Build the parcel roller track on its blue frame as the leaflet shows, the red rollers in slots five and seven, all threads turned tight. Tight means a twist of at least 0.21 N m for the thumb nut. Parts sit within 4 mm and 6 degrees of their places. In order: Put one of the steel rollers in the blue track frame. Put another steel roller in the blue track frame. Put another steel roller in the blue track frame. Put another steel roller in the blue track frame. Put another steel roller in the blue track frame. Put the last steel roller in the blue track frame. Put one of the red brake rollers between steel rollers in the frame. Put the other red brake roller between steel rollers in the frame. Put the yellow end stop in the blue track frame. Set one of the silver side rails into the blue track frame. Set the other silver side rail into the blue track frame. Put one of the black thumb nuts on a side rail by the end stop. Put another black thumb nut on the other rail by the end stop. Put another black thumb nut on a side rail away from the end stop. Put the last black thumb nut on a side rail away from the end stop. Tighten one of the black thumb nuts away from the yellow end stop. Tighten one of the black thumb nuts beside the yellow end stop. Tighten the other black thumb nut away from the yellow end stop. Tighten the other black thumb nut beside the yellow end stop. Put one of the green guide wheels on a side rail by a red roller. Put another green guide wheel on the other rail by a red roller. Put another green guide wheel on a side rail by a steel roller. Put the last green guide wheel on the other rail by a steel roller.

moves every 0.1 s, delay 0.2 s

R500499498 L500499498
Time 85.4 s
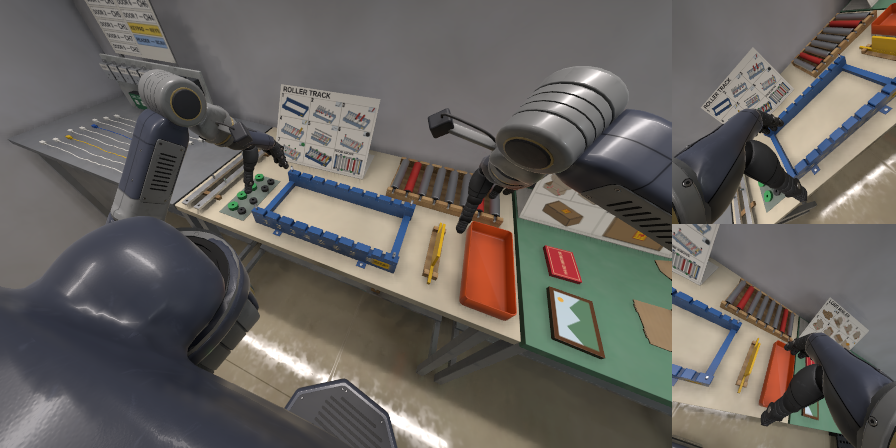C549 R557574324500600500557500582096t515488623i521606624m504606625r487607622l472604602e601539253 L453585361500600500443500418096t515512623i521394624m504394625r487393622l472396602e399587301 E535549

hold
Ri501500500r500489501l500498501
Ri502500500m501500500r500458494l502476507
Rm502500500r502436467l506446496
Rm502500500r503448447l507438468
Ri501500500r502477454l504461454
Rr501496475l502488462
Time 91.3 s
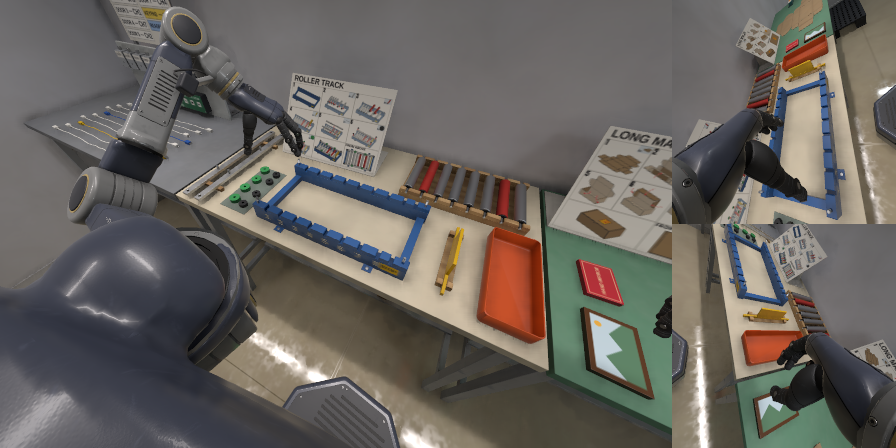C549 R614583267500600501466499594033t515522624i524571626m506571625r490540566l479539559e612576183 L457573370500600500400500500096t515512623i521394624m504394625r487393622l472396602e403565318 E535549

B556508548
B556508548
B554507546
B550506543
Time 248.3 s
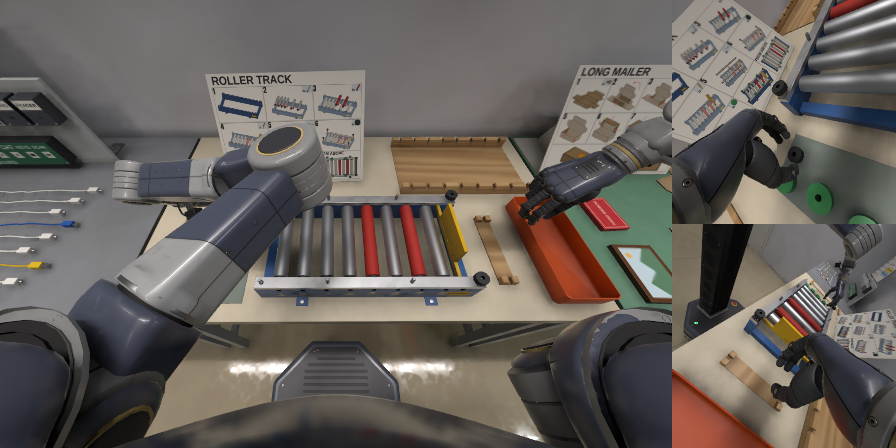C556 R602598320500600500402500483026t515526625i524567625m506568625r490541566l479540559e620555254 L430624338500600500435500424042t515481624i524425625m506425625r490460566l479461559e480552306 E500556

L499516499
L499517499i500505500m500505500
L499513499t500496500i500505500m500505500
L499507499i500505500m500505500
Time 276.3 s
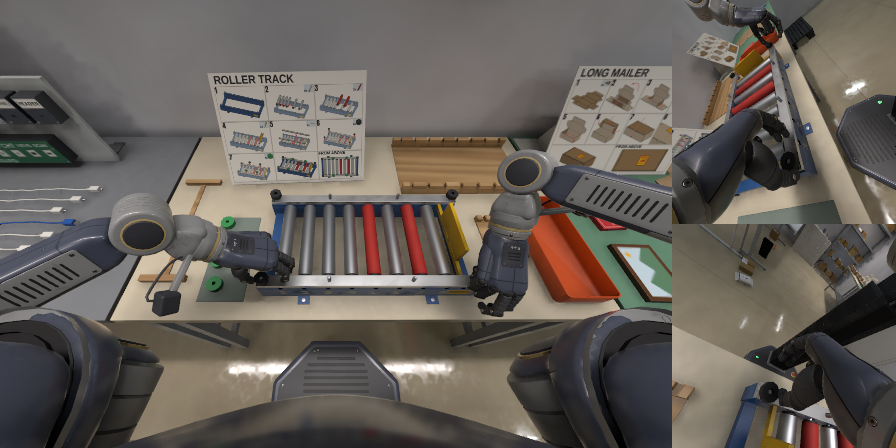C556 R569613286499600499488499401040t503523623i524578625m506579625r490541566l479540559e619541262 L459614293501600500402501483051t514488625i524422625m507421625r490459566l478461560e368564251 E500556

Rt503508501 Lt500492499
Rt494522502 Lt499489499
Rt492524502 Lt498487499
Rt493515500 Lt498487499
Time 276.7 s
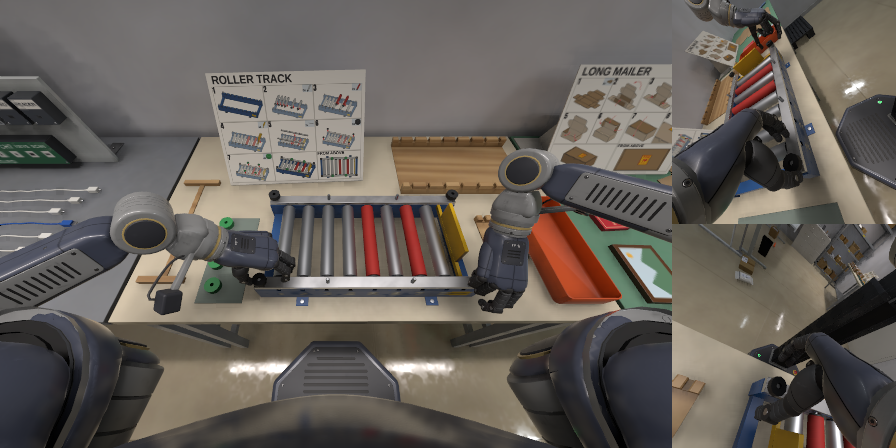C556 R570613287500600500486500401068t524495623i524578625m506579625r490541566l479540559e618541261 L459613293500600499402500483055t517491625i524422625m507421625r490459566l478461560e368564250 E500556

Rt496508500 Lt498486499
R502500497t496508500 L503500502t498486499
R503500495t496508500 L504500504t498484499
R504500494t496510500 L505499505t498483499
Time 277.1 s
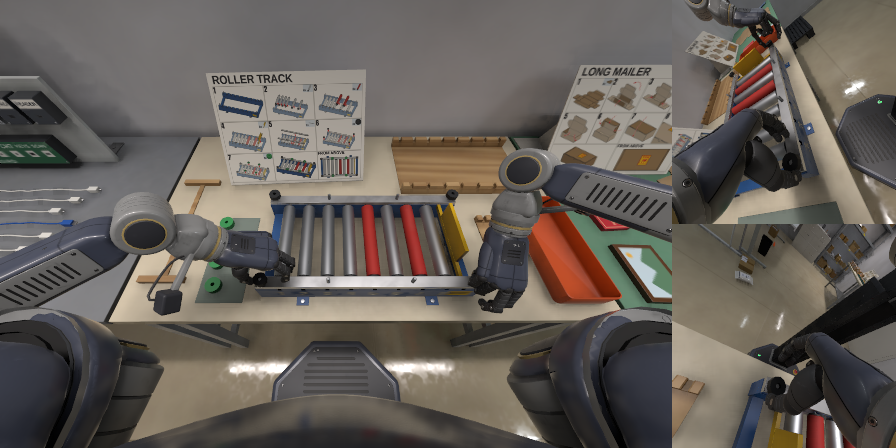C556 R570613287500600500486500401053t517510624i524578625m506579625r490541566l479540559e618541261 L459614293500600499402500483053t516490624i524422625m507421625r490459566l478461560e368564250 E500556

R505500494t497511499 L506499505
R504500493t499513499 L507499503t502482498
R503500491t500515499 L507499501
R503499490t502517499 L507499500t506488498
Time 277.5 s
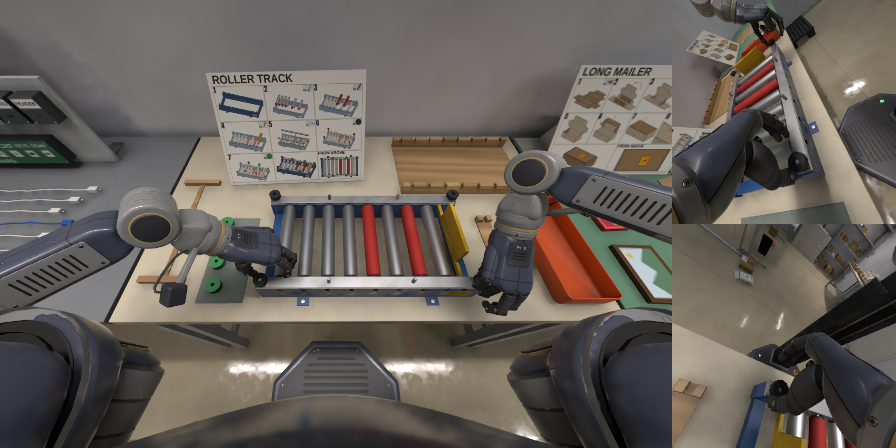C556 R572613286500600500486500401055t512508624i524578625m506579625r490541566l479540559e619541258 L460614295500600500401500483046t510483624i524422625m507421625r490459566l478461560e368564254 E500556

R502499489t503519499 L507499499t507493499
R500500488t504521499 L506499498t507497500
R500499499500500500500t505524498 L498499498t506502501
Rt505527498 Lt504505501
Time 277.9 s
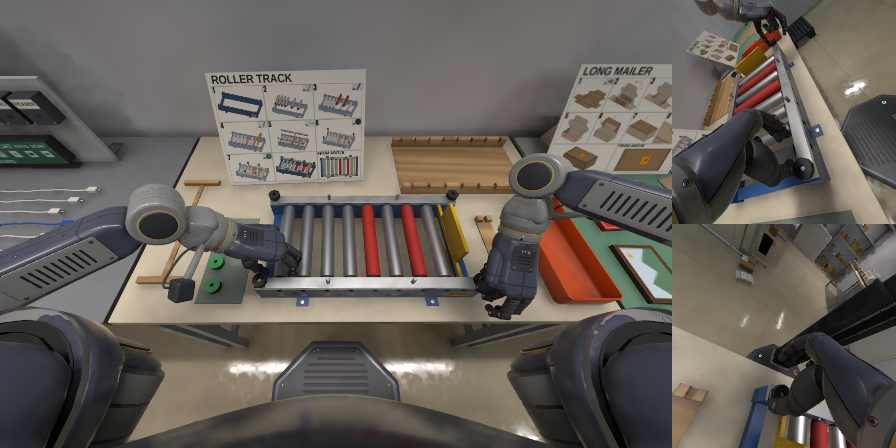C556 R572613284500600501486501401058t512505624i524578625m506579625r490541566l479540559e619541256 L462614296500600499401500483036t514472622i524422625m507421625r490459566l478461560e369564256 E500556

Rt505525497 L497500498t504509502
R499499495t504523497 Lt504512502
Lt504515502
Rt504523496 Lt503517502
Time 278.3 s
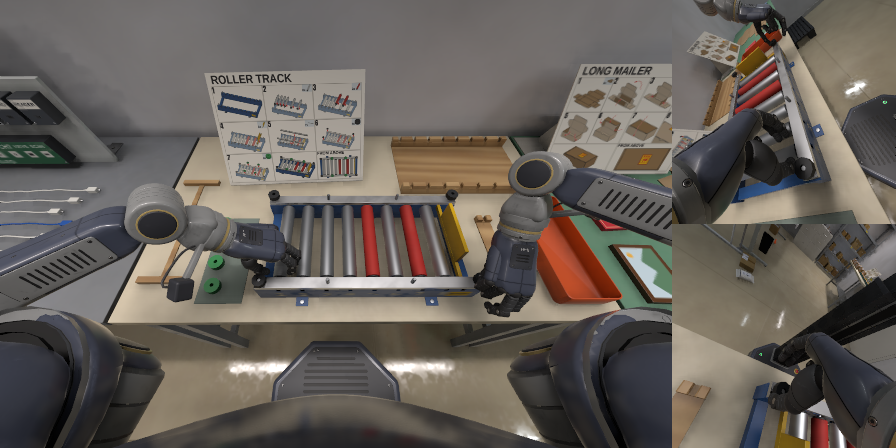C556 R572614286500600502485502401051t514512625i524578625m506579625r490541566l479540559e619541256 L462613296501600500401500483034t516471623i524422625m507421625r490459566l478461560e368564256 E500556

Lt503519502
Rt504523496 L498500497t503520502
L500500496t504518501
L503500495
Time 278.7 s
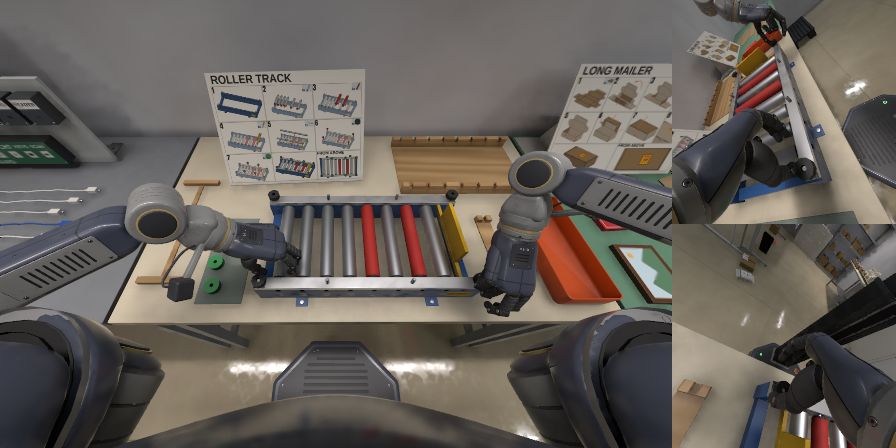C556 R572614286500600502485502401049t515514624i524578625m506579625r490541566l479540559e619541256 L462613297500600500401500483043t514480624i524422625m507421625r490459566l478461560e368564256 E500556

L505500494t506508500
Rt503523496 L505500493t507504500
L504500492t508500500
Rt503523496 L503499490t510497500
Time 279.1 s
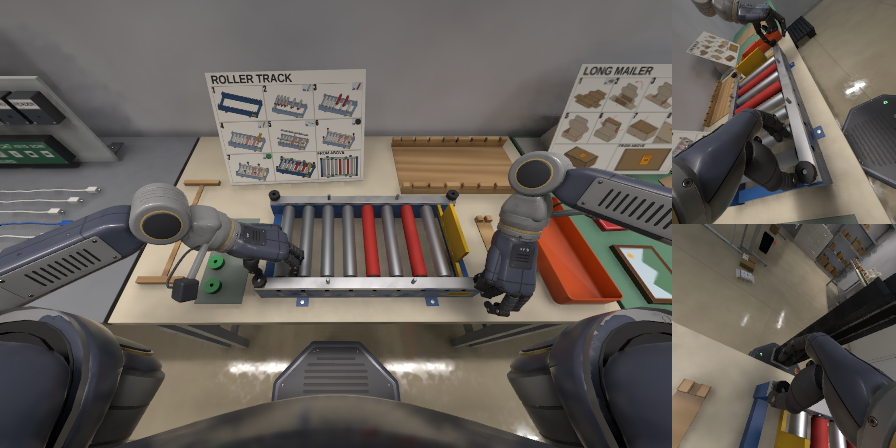C556 R572614286500600502485502401049t515514624i524578625m506579625r490541566l479540559e619541256 L464614296500600500401500483057t511494625i524422625m507421625r490459566l478461560e369564257 E500556

L503499489t512494500
Rt503523496 L503499488t514492500
R500499497500500500500t502524495 L500499497500500500500t516490500
Lt519489501
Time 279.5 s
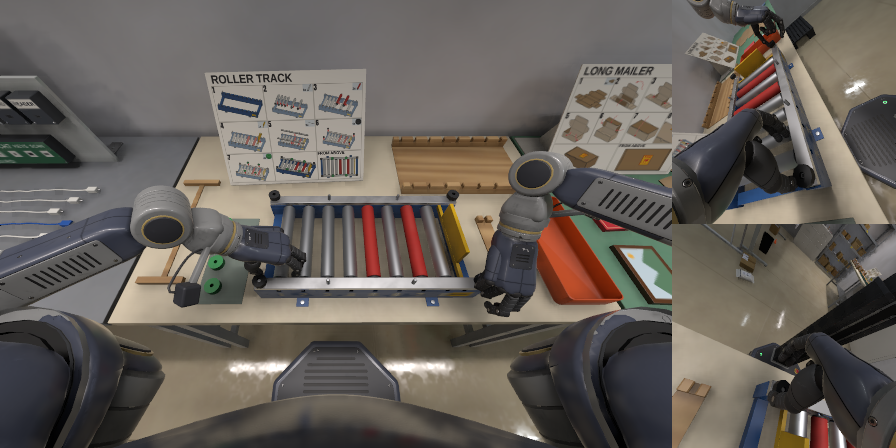C556 R573613286500600502485502401049t516515624i524578625m506579625r490541566l479540559e619541256 L465614295500600501401500484058t507495623i524422625m507421625r490459566l478461560e369564258 E500556

Lt517490500
Rt502520496 Lt516491500
Rt502519496
Lt515497500
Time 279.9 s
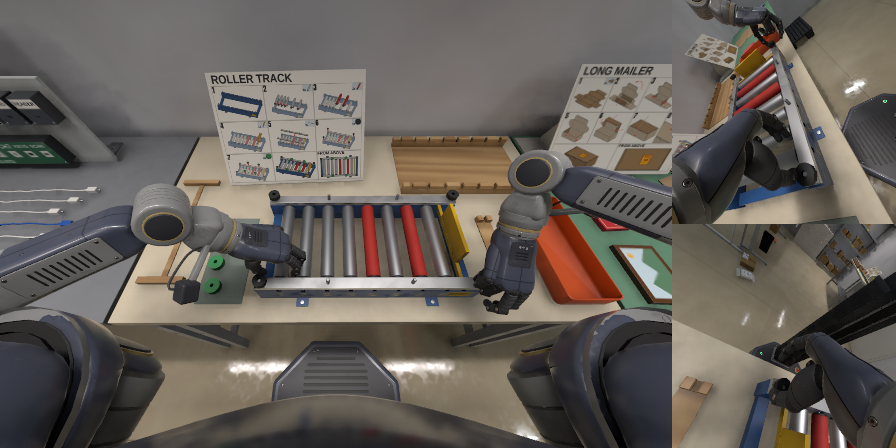C556 R572614287500600502485502401045t516518624i524578625m506579625r490541566l479540559e619541256 L464613296500600501401500485046t514483624i524422625m507421625r490459566l478461560e369564258 E500556

Rt502518496 Lt513501500
Rt502518497 Lt511504500
Rt502517497 L500500494t510507501
L501500492t509509501
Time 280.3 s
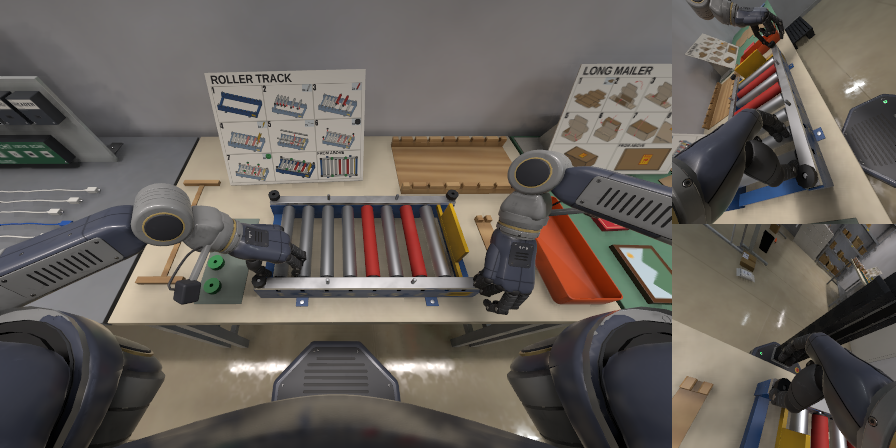C556 R572614287500600502485502401045t515518624i524578625m506579625r490541566l479540559e619541257 L464613296500600501401500484040t518477624i524422625m507421625r490459566l478461560e369564258 E500556

Rt502516497 L502500490t508510501
L503501489t508511501
L501501488t508512501
Rt502515498 L498501489t507513500
